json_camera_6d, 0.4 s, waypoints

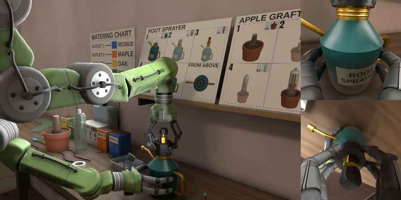R 44 156 885, 0 99 15, 97 4 -23, 37, tips 20 -27 145, 18 26 145, -18 28 146, -18 -28 145. L 41 268 901, 91 5 42, 41 14 -90, 94, tips 18 55 147, 18 -55 147, -18 -55 147, -18 55 147. Base. Camera 455, 0 -99 -15
{"right": {"position": [0.044, 0.156, 0.885], "rotation": [0.234, -0.141, 0.962, 0.972, 0.036, -0.232], "gripper": 0.037, "thumb": [0.020, -0.027, 0.145], "index": [0.018, 0.026, 0.145], "middle": [-0.018, 0.028, 0.146], "ring": [-0.018, -0.028, 0.145]}, "left": {"position": [0.041, 0.268, 0.901], "rotation": [0.100, -0.989, -0.109, 0.406, 0.141, -0.903], "gripper": 0.094, "thumb": [0.018, 0.055, 0.147], "index": [0.018, -0.055, 0.147], "middle": [-0.018, -0.055, 0.147], "ring": [-0.018, 0.055, 0.147]}, "base": [0.000, 0.000, 0.000]}

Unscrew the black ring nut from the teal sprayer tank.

{"right": {"position": [0.045, 0.155, 0.884], "rotation": [-0.035, -0.146, 0.989, 0.999, -0.002, 0.035], "gripper": 0.040, "thumb": [0.020, -0.028, 0.145], "index": [0.018, 0.028, 0.146], "middle": [-0.018, 0.030, 0.146], "ring": [-0.018, -0.030, 0.146]}, "left": {"position": [0.042, 0.268, 0.902], "rotation": [0.099, -0.990, -0.104, 0.405, 0.136, -0.904], "gripper": 0.079, "thumb": [0.019, 0.023, 0.144], "index": [0.018, 0.001, 0.135], "middle": [-0.018, 0.000, 0.135], "ring": [-0.018, 0.000, 0.135]}, "base": [0.000, 0.000, 0.000]}
